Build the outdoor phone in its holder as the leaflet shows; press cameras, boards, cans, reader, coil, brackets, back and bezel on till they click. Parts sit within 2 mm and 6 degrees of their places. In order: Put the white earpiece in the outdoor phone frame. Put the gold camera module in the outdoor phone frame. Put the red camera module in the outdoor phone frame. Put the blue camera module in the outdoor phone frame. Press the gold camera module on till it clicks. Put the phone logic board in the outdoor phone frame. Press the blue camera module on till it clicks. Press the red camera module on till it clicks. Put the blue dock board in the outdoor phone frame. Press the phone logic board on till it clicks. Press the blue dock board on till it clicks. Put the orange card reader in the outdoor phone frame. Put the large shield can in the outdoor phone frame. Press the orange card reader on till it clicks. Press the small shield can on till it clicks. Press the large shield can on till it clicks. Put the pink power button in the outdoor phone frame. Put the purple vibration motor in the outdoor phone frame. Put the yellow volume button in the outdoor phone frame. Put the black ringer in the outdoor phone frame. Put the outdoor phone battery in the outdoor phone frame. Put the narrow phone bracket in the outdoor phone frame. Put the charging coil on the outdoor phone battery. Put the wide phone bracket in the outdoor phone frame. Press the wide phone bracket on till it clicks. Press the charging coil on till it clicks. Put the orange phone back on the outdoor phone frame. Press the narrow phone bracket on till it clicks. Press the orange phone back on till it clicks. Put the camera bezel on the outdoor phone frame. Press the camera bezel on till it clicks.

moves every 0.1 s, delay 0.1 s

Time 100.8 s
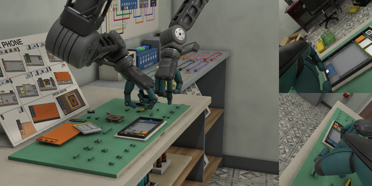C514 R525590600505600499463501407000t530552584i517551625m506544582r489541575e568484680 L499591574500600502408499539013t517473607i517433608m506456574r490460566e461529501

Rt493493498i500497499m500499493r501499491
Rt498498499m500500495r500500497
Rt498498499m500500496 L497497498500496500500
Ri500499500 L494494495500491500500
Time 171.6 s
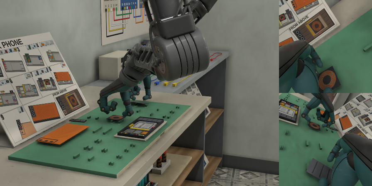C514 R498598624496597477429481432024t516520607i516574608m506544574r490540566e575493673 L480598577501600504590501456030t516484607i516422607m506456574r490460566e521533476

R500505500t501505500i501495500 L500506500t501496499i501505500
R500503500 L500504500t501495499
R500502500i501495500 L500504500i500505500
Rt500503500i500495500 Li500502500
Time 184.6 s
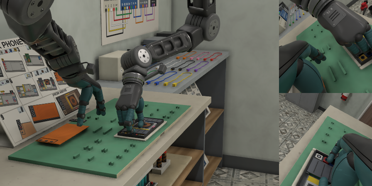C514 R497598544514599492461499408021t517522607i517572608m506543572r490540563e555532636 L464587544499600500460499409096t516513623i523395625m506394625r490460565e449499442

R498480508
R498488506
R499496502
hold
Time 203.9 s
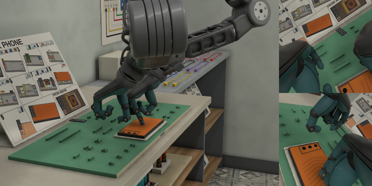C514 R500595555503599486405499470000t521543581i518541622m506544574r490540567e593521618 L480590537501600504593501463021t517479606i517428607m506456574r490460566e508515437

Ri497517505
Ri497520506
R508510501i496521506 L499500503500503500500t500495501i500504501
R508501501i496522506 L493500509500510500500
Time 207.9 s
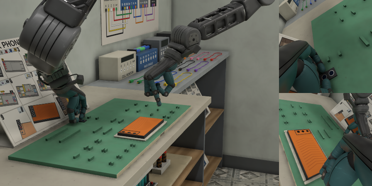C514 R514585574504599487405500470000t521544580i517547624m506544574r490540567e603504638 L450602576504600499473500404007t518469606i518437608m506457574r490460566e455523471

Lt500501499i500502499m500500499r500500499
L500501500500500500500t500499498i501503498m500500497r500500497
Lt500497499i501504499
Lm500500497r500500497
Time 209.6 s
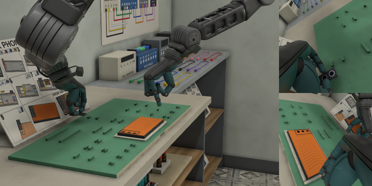C514 R514585574504599487405500470000t521544580i517547624m506544574r490540567e603504638 L451595575504600499473500404007t518469607i518438608m506455564r490458557e454521468

L520496482
L528498474501502500500
L535500468501502499500
L538501465501503499500
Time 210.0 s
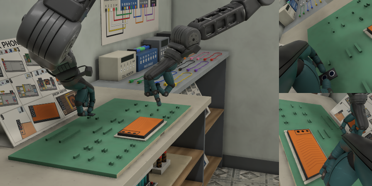C514 R514586574505599487405500470000t521544580i517547624m506544574r490540567e603504638 L461594566504600500470501405007t518469607i518438608m506455564r490458557e458519458

L540501465
L540500464500502500500
L540500464501503500500
L538500465
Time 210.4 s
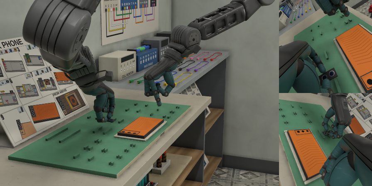C514 R514586574505599487405500470000t521544580i517547624m506544574r490540567e603504638 L478595551504600500467502406007t518469607i518438608m506455564r490458557e465514445

L535501469501502499500
L529501474500502499500
L519503483
L511506490500501500500
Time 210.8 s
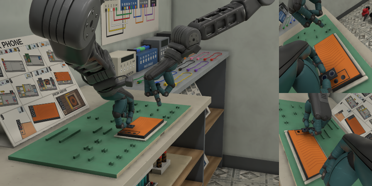C514 R514586574504599487405500470000t521544580i517547624m506544574r490540567e603504638 L490595540505600501465502407007t518469607i518438608m506455564r490458557e469509437

L505506496
L502504498
hold
hold
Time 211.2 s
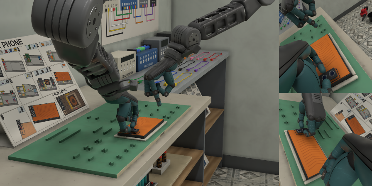C514 R514586574504599487405500470000t521544580i517547624m506544574r490540567e603504638 L491597539505600501464503407007t518469607i518438608m506455564r490458557e470509436

hold
L500502500
L500503500
L500503500500500499500
hold
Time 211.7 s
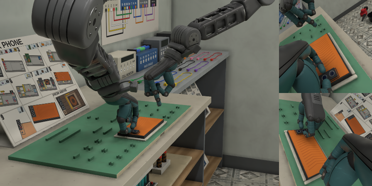C514 R514586574504599487405500470000t521544580i517547624m506544574r490540567e603504638 L492598539505600501464503407007t518469607i518438608m506455564r490458557e470510437

hold
hold
Li501503499
Lt500499500i500501500
Lt500501500i500499500
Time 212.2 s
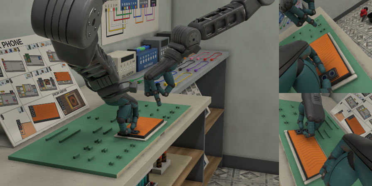C514 R514586574504599487405500470000t521544580i517547624m506544574r490540567e603504638 L491598539506600501464503407007t518469607i518438608m506455564r490458557e470510437

Lt500503501i499497500
Lt500503500
Lt500501500m500501504r500501504
Lm500500506r500501505
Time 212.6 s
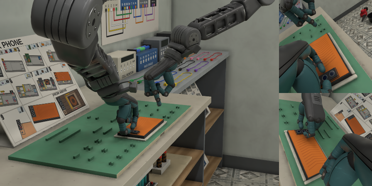C514 R514586574504599487405500470000t521544580i517547624m506544574r490540567e603504638 L491598539506600501464503407011t518472607i518436608m506456565r490458557e470510437

L500497500m500500506r500501506
L500493500m500500505r500501505
L497487498
L494483496m500500502r500500502
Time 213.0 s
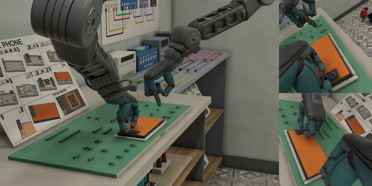C514 R514586574504599487405500470000t521544580i517547624m506544574r490540567e603504638 L491597539506600501464503407011t518471607i517435608m506456571r490459563e470509436

L494486496m500500502r500500501
L497494498r500500501
hold
L500500500
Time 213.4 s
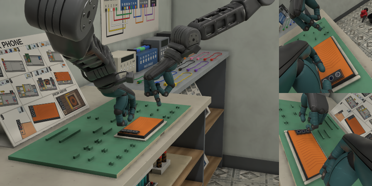C514 R514586574504599487405500470000t521544580i517547624m506544574r490540567e603504638 L489592537506600501464503407011t518471607i517435608m506457574r490460566e468506434

hold
hold
R497501495 L492498502
R492502488 L483496505500500501500
R485503478 L469496508499500501500
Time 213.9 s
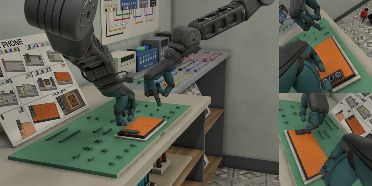C514 R514586572505599487405500470000t521544580i517547624m506544574r490540567e603506635 L487591538505600501464503407011t518471607i517435608m506457574r490460566e467506435

R482503471 L460497510498500501500
R478504466 L455498512
R476504463 L457498512499500501500
R475505461 L467499508
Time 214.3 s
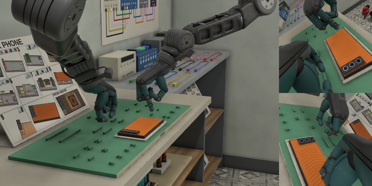C514 R506587560504599487405500470000t521544580i517547624m506544574r490540567e598516622 L471590542504600499464501407011t518471607i517435608m506456574r490460566e459506439

R476505462 L478500505499500500500
R478504465 L490500502
R481504470 L497500502
R486506478
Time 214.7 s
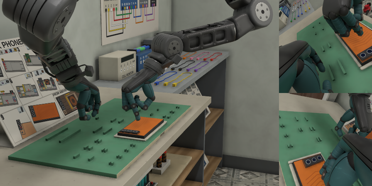C514 R496589545505599487405500470000t521544580i517547624m506544574r490540567e590524607 L463590544504600498464500407011t518471607i517435608m506456574r490460566e457506441

R492507486
R496507494 L500500500
R499507499
R500508501
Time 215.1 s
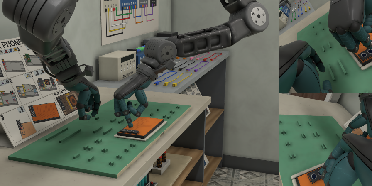C514 R493592540505599487405500470000t521544580i517547624m506544574r490540567e587526603 L463590544504600498464500407011t518471607i517435608m506456574r490460566e457506441

R501508501
R501508500
R502510500
hold
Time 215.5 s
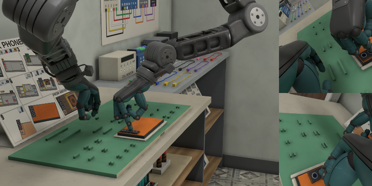C514 R492594540504599486405499470000t521544580i518544623m506544574r490540567e587526603 L463590544504600498464500407011t518471607i517435608m506456574r490460566e457506441

R504509501i499503501
hold
Ri499504501
R504507501 Lt499505499i499494499
R504502501 L501498499t498515504i498483505
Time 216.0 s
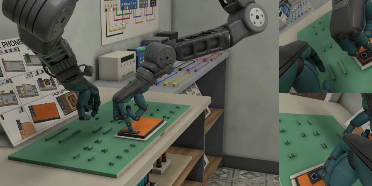C514 R492594540503599486405499470000t521543580i518543623m506544574r490540567e587526603 L463590544504600498464500407011t518471607i517435608m506456574r490460566e457506441

R504496501i499506502 L501496498t498518512i497476516
R503494501i499506502 L501493496t498524517i498473517
R502492501i499504501 L502491495t500520512
R504490503 L502489494t501514505i501493501
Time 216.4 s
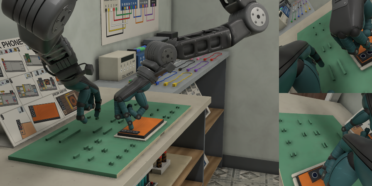C514 R493593540504599487405500470000t521544580i517547624m506544574r490540567e588525603 L464588543504600498464500407050t515495622i514404625m506456574r490460566e457504440

R509485505i500501500 L502489493t500505501i501499500
R518477510 L502489493t499503500
R524471513 L502489493
R523473513i500502501 L502491495
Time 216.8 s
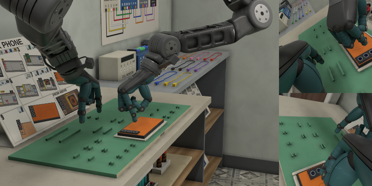C514 R498585543504599487405500470000t521544580i518546624m506544574r490540567e595520608 L464583540504600498464500407062t515505624i515400626m506456574r490460566e457500436

R517479510 L502494496
R511486506 L500497497
R507492504 L500498498
R504496502
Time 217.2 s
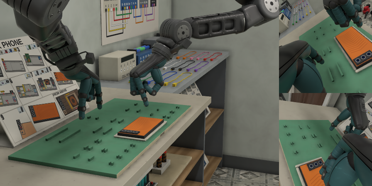C514 R505577546504599487405500470000t521544580i518548624m506544574r490540567e601515611 L465581539504600498464500407062t515506624i515401626m506456574r490460566e457499435

L500499500
R500500500
hold
hold
Rt499500508i499509502m500499504
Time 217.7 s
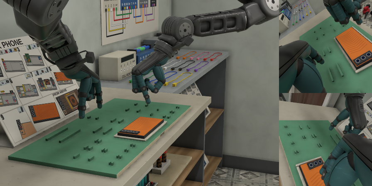C514 R505576547504599487405500470000t521544580i518548625m506544574r490540567e601515612 L465580539504600498464500407062t515506624i515401626m506456574r490460566e457499435

Rt498492529i499527504m499501520r500499513
Rt495468543i499544503m498522542r499508537
Rt495449533i503549498m498555544r498544553
Rt497455514m499553528r498561541
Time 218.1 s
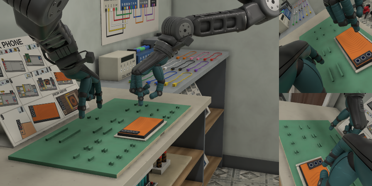C514 R505576547504599487405500470045t517516623i517587628m504565617r489549606e601515612 L465580539504600498464500407062t515506624i515401626m506456574r490460566e457499435

Rt499472500i502519496m500535508r499551516
Ri502508498m500518500r500529500
Ri502504499r500513498
hold
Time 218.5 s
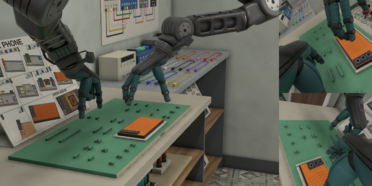C514 R505576547504599487405500470096t516488623i521605624m504605625r488605622e601515612 L465580539504600498464500407062t515506624i515401626m506456574r490460566e457499435

Rr500502499
hold
hold
hold
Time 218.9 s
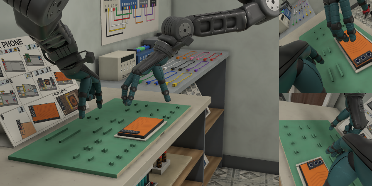C514 R505576547504599487405500470096t516488623i521605624m504606625r488607622e601515612 L465580539504600498464500407062t515506624i515401626m506456574r490460566e457499435

hold
hold
hold
hold
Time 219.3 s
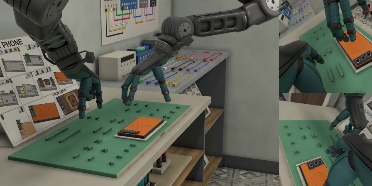C514 R505576547504599487405500470096t516488623i521605624m504606625r488607621e601515612 L465580539504600498464500407062t515506624i515401626m506456574r490460566e457499435

done
